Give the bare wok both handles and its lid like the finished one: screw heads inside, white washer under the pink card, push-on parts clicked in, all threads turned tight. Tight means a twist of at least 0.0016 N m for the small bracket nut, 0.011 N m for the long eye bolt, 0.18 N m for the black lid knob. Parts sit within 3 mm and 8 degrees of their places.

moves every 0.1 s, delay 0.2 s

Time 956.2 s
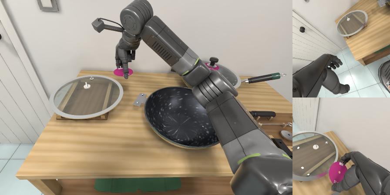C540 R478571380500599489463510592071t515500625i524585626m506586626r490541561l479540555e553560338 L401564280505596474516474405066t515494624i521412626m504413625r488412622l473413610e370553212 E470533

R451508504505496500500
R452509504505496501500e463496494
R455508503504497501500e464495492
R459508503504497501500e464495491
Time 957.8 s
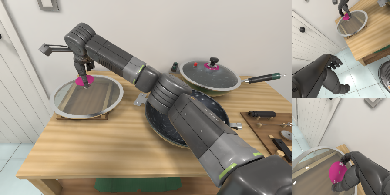C540 R438586384501600500454500589071t515500625i524585626m506586626r490541561l479540555e519560332 L401564280505597474516474405066t515494624i521412626m504413625r488412622l473413610e370552212 E470533

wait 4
R502499499
R503499499
hold
R503499500
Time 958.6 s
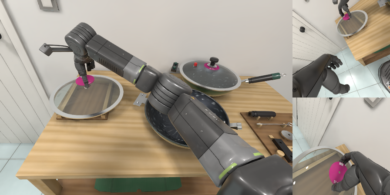C540 R438586385501600500454500589071t515500625i524585626m506586626r490541561l479540555e519560333 L401564280505597474516474405066t515494624i521412626m504413625r488412622l473413610e370552212 E470533

hold
hold
R501500499
R501502499
R501505500
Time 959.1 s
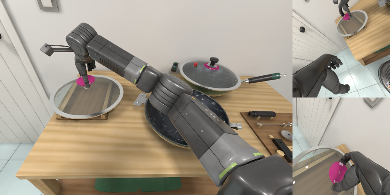C540 R439586385501600500454500589071t515500625i524585626m506586626r490541561l479540555e520560333 L401564280505597474516474405066t515494624i521412626m504413625r488412622l473413610e370552212 E470533

R502506500
R502507500
R502507499
R501507499
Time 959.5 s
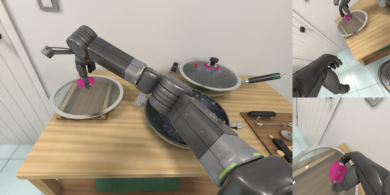C540 R439588385501600500454500589071t515500625i524585626m506586626r490541561l479540555e520562333 L401564280505597474516474405066t515494624i521412626m504413625r488412622l473413610e370552212 E470533

R501506499
R501505500
R502503500
R502502500
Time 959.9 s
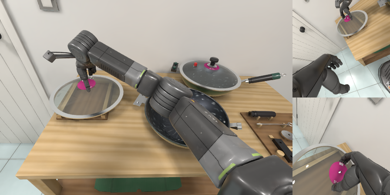C540 R439591385501600500454500589071t515500625i524585626m506586626r490541561l479540555e521564333 L401564280505597474516474405066t515494624i521412626m504413625r488412622l473413610e370552212 E470533

hold
hold
hold
hold
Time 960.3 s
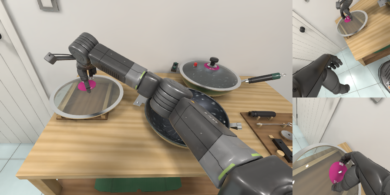C540 R439592385500600500454500589071t515500625i524585626m506586625r490541561l479540555e521564333 L401564280505597474516474405066t515494624i521412626m504413625r488412622l473413610e370552212 E470533

Rt500502500m500499500
Rt500501500i500500501m500500501
Rt500499500i500501500m500501500
Rt500498500i500502500m500502500
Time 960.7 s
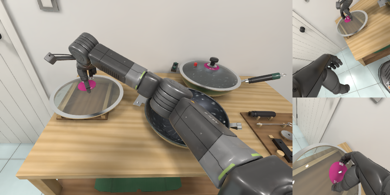C540 R439593385500600500454500589071t515499625i524585626m506585625r490541561l479540555e521564333 L401564280505597474516474405066t515494624i521412626m504413625r488412622l473413610e370552212 E470533

Rt500498501i500503500m500503500
Rt500497500i500503500m500504500
Rt500496500i500509500m500511500r500500502l500500502
Ri500509499m500514499l500499502
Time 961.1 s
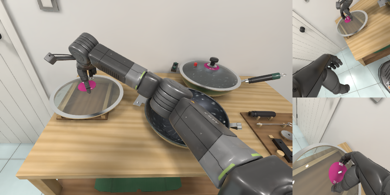C540 R439593385501600500454500589077t515496625i524588626m506588625r490541561l479540555e521564333 L401564280505597474516474405066t515494624i521412626m504413625r488412622l473413610e370552213 E470533

Rm500509499r500500502l500499503
R501498499t500502500m500502500r500500502l500500502
Ri500501500m500498501l500500502
Rr500500502
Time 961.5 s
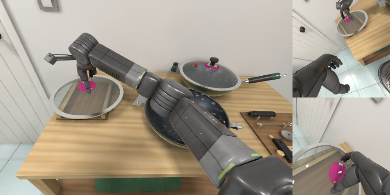C540 R439593385501600500454500589091t515494625i524597625m506601625r490541563l478539558e521564333 L401564280505597474516474405066t515494624i521412626m504413625r488412622l473413610e370552212 E470533

Rm500499500
hold
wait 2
R502490500
R502482500
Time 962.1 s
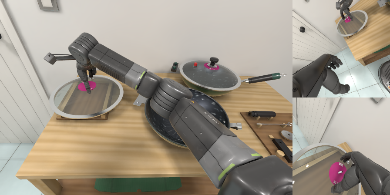C540 R439593385501600500454500589088t515495625i524598625m506599625r490541566l478539560e521564333 L401564280505597474516474405066t515494624i521412626m504413625r488412622l473413610e370552212 E470533

R501477499
R501479499
R501486499
hold
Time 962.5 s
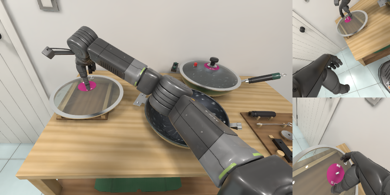C540 R439587385500600500454500589088t515495625i524598625m506599625r490541566l478539560e520561333 L401564280505597474516474405066t515494624i521412626m504413625r488412622l473413610e370552212 E470533

hold
hold
R502499500
R502497500t500502500i500497500m500497500
R502486500t500507500i500491500m500492500
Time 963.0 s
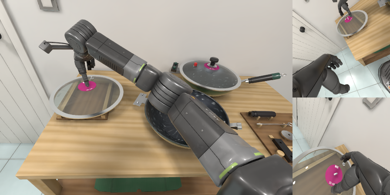C540 R439584385501600500454500589088t515495625i524598625m506599625r490541566l478539560e519560333 L401564280505597474516474405066t515494624i521412626m504413625r488412622l473413610e370552212 E470533

R504474499499500501500t500511500i500487500m500488500
R512461497496499502500t500510500i500495500m500489500e504478502
R525457496492498503500t500503500i500495500m500495500e513477505
R542467494486496505500t500503500m500498500e529490509
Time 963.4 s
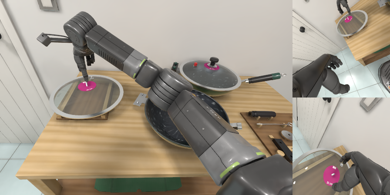C540 R440577384500600499454501589069t515504625i524587625m506589625r490541566l478539560e519557332 L401564280505597474516474405066t515494624i521412626m504413625r488412622l473413610e370552212 E470533

R555484492480495506500i500498500m500498500e539503511
R562494491477495507500t501515499i499493500m500492499r500500498l501500498
R562495490478495508500t500502500i500499500m500499500r500499500l501500500
R561497489481496508500i500501500m500502500
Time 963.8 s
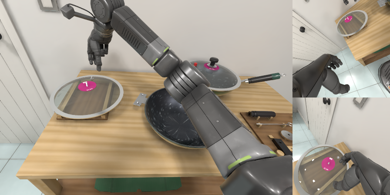C540 R461566381492596473448519583057t515511625i524583625m506582625r490541565l479539559e535554337 L401564281505597474516474405066t515494624i521412626m504413625r488412622l473413610e370553213 E470533

R562498489482497509500l500500501
R562499488483498509500
R562500488485500509500e553514494
R562501488487501509500e558511489
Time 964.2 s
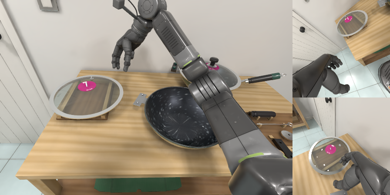C540 R482564376483586452442531575059t515510625i524584625m506584625r491540566l479539559e549559338 L401564280505597474516474405066t515494624i521412626m504413625r488412622l473413610e370553212 E470533

R562502487490502509500e558512484
R562503486492503509500
R562504486493504508500
R561503487495505507500
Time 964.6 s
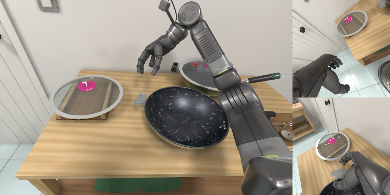C540 R510565369470573439439534571059t515510625i524584625m506584625r490540566l479539560e578567331 L401563280505597474516474405066t515494624i521412626m504413625r488412622l473413610e370552212 E470533

R560504487497505506500
R561505485500506505500
R559505485502506504500
R554504486503505502500e552461449
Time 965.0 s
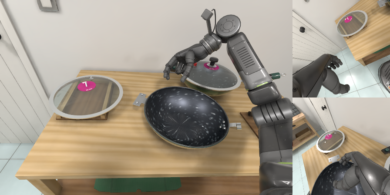C540 R532566365460567438440532574059t515510625i524584625m506584625r490540566l479539560e595569321 L401564281505597474516474405066t515494624i521412626m504413625r488412622l473413610e369553212 E470533

R547504487503504501500e544437448
R547504487504504500500e530427449
R553505487506504499500e520444450
R557507486508504497500
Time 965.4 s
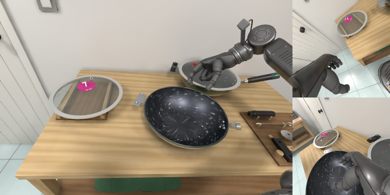C540 R553569360453568444445527579059t515510625i524584625m506584625r490540566l479539560e616553301 L401563281505597474516474405066t515494624i521412626m504413625r488412622l473413610e369553213 E470533

R558507485510504496500
R558509484511503494500
R558510484511501493500
R556510485511499492500e507503472
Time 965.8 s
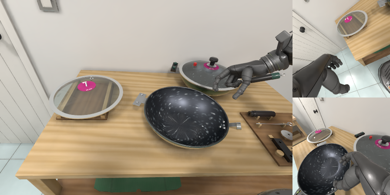C540 R577572355453577456451519585059t515510625i524584625m506584625r490540566l479539560e623534281 L401563281505596474516474405066t515494624i521412626m504413625r488412622l473413610e369553213 E470533

R555511485512497491500e507508475
R555512486513496489500
R554512486513496489500
R554513485513494488500
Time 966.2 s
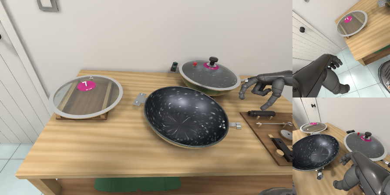C540 R601577349463588470451509587059t515510625i524584625m506584625r490540566l479539560e626533268 L401563281505597474516474405066t515494624i521412626m504413625r488412622l473413610e369553213 E470533

R554514485513492487500
R553515485513490487500
R553516486513489487500
R548518487511490487500
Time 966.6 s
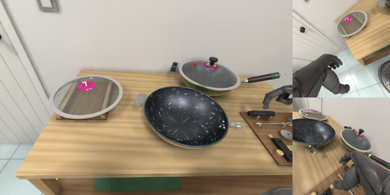C540 R625584343481597485444502583059t515510625i524584625m506584625r490540566l479539560e627536260 L401563281505597474516474405066t515494624i521412626m504413625r488412622l473413610e369553213 E470533

R538522490509492489500
R525523493506494492500
R511520497503497496500
R502514500
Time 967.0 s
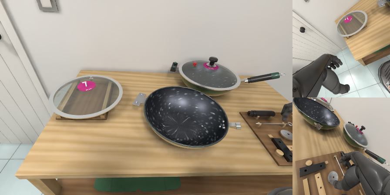C540 R644593339498600498434500575059t515510625i524584625m506584625r490540566l479539560e628541257 L401563281504597474516474405066t515494624i521412626m504413625r488412622l473413610e369553213 E470533

hold
R498501500
R498499500e500496501
hold
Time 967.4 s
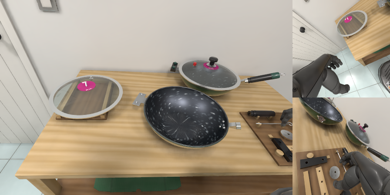C540 R646598339500600500433500574059t515510625i524584625m506584625r490540566l479539560e629544256 L401563281504597474516474405066t515494624i521412626m504413625r488412622l473413610e369553213 E470533

hold
hold
hold
hold
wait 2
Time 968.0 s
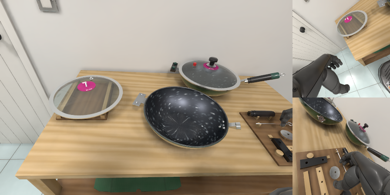C539 R648598337500600500432500574059t515510625i524584625m506584625r490540566l479539560e630543255 L403563278505597474517474405066t515494624i521412626m504413625r488412622l473413610e371552210 E470533

hold
R497499500
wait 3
R498503501
R498508501
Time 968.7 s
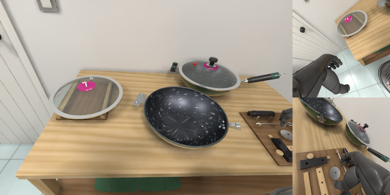C539 R647598337500600500433500574059t515510625i524584625m506584625r490540566l479539560e630543255 L403563278505597474517474405066t515494624i521412626m504413625r488412622l473413610e371552210 E470533

R497512501
R497514501
R498513500
R499511500
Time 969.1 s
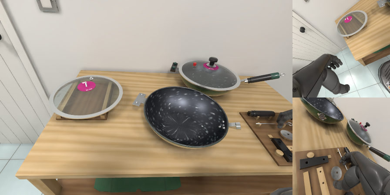C539 R647602337500600500432500574059t515510625i524584625m506584625r490540566l479539560e631544255 L403563278505597474517474405066t515494624i521412626m504413625r488412622l473413610e371552210 E470533

R499507500
R499505500
hold
hold
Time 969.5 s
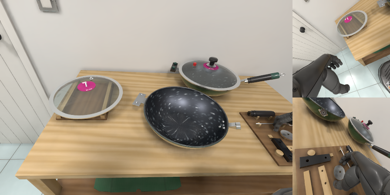C539 R647607337500600500432500574059t515510625i524584625m506584625r490540566l479539560e631546255 L403563278505597474517474405066t515494624i521412626m504413625r488412622l473413610e371552210 E470533

hold
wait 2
Rt500505500i500495500m500495500
hold
Ri500495500m500495500
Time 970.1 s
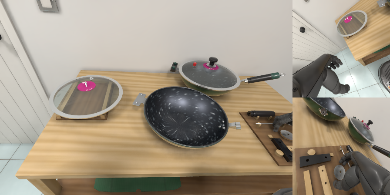C539 R647608337500600500432500574059t515510625i524584625m506584625r490540566l479539560e631547255 L403563278505597474517474405066t515494624i521412626m504413625r488412622l473413610e371552210 E470533

Rt500504500i500495500m500495500
Ri500495500m500495500
Rt500504500i500495500m500495500
Rt500500499i500495500m501500500
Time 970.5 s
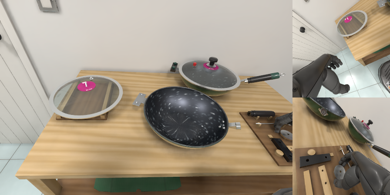C539 R647608337500600500432500574046t515516625i524577625m506577625r490540566l479539560e631547255 L403563278505597474517474405066t515494624i521412626m504413625r488412622l473413610e371552210 E470533

Ri500499500m500499500
Rt500506499i500499499m500498499l500500499
Rt501511499i499497499m499495499r500500497l500500497
Rl501500497
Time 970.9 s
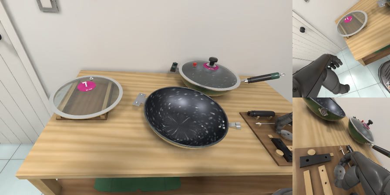C539 R647608337500600500432500574045t515515624i524573626m507576625r490540566l479539560e631547255 L403563278505597474517474405066t515494624i521412626m504413625r488412622l473413610e371552210 E470533

Rt500509499i499496500r500500497
Rr500500497l501501498
Rl500500498
Rr500500497l500500498
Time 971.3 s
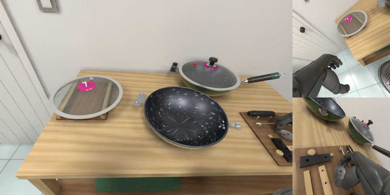C539 R647608337500600500432500574043t515517624i523574625m506575625r491540563l479539557e631547255 L403563278505597474517474405066t515494624i521412626m504413625r488412622l473413610e371552210 E470533

Rr500500497l500500498
hold
Rr499501498l500501498
Re501510499
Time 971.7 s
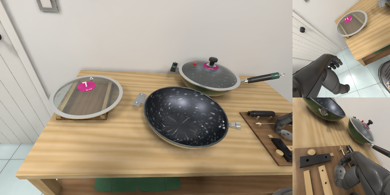C539 R647608337500600500432500574043t515517624i523574626m506575625r491540559l479540554e631547255 L403563278505597474517474405066t515494624i521412626m504413625r488412622l473413610e371552210 E470533

Re501517497
Rr500501499l500501499e501519498
Re500518498
R499498500e500516499
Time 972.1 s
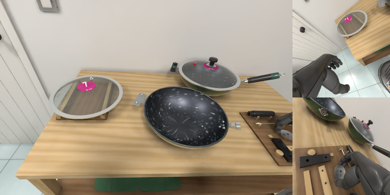C539 R647608337500600500432500574043t515517624i523574626m506575625r490540557l479541552e631550255 L403563278505597474517474405066t515494624i521412626m504413625r488412622l473413610e371552210 E470533

R499495500r500502499
R499489500
R499482500
R498474500
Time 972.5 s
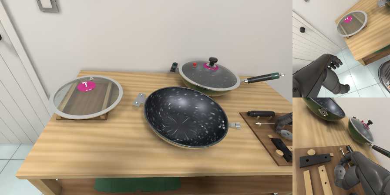C539 R647607337500600500433500574043t515517624i523574626m506575625r490542556l478541551e631556254 L403563278505597474517474405066t515494624i521412626m504413625r488412622l473413610e371552210 E470533

R498465500
R497458500
R494453500
R489452500
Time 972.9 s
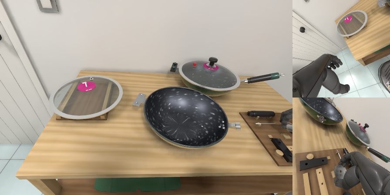C539 R646597337500600500432500574043t515517624i523574626m506575625r490543556l478541551e631553254 L403563278505597474517474405066t515494624i521412626m504413625r488412622l473413610e371553210 E470533

R483452501
R475457504499500501500
R464469507497500501500
R455480509496499501500t499508499m501495499
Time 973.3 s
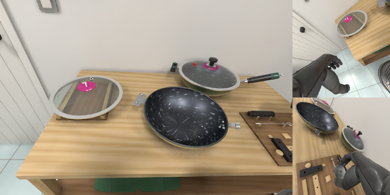C539 R641575338500600500433500574043t515517624i523574626m506575625r490543556l478541551e631545255 L403563278505597474517474405066t515494624i521412626m504413625r488412622l473413610e371552210 E470533

R451487511496499502500
R451491512496499502500
R449493512496499501500
R449494511497500501500
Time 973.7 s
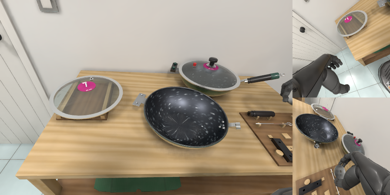C539 R626568341498600495432503573043t514517624i523574626m507575625r490543556l478541551e630543257 L403563278505597474517474405066t515494624i521412626m504413625r488412622l473413610e371553210 E470533

R449495511497499501500
R450495511497499501500
R450495512497499501500
R449495512497499500500
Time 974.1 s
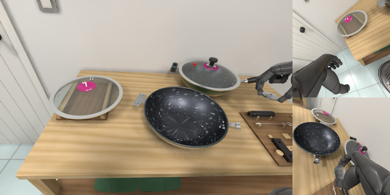C539 R605566345497599490431506572043t514517624i523574626m507575625r490543556l478541551e630541263 L403563278505597474517474405066t515494624i521412626m504413625r488412622l473413610e371552210 E470533

R449496511498499500500
R450497511498499500500
R450497511
R450498510499499500500
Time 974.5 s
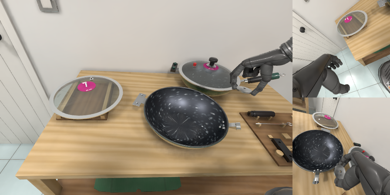C539 R584564350498599485430509571043t514517624i523574626m507575625r490543556l478541551e628542274 L403563278505597474517474405066t515494624i521412626m504413625r488412622l473413610e371552210 E470533

R449498510499499499500t501508499
R449498511499499499500
R450499511499499500500
R450500510500499500500
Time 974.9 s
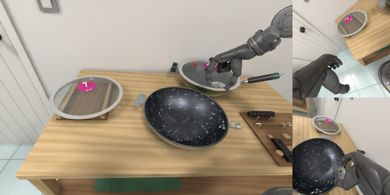C540 R562564357498599483430511570043t514517624i523574626m507575625r490543556l478541551e621547292 L401564281504597474516474405066t515494624i521412626m504413625r488412622l473413610e369553213 E470533

R450500510500499499500
R450500509
R450501509501499499500
R450501509501498499500
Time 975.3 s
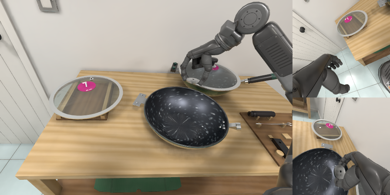C540 R541564362499598482429512569043t515517624i523574626m507575625r490543556l478541551e607558312 L401564281504597474516474405066t515494624i521412626m504413625r488412622l473413610e369553213 E470533

R450502510501498499500
R451503510502499500500
R451503509502499500500
R451503509502498500500
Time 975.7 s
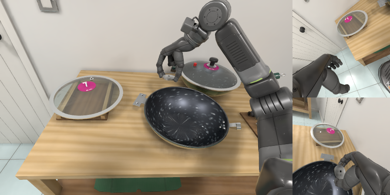C540 R518566367501599483427513567043t515517624i523574626m507575625r490543556l478541551e586562328 L401564281505596474516474405066t515494624i521412626m504413625r488412622l473413610e369553213 E470533

R451504509503498500500
R450505509503499500500
R451505509503499500500
R451505510503499500500t502508499i500495499
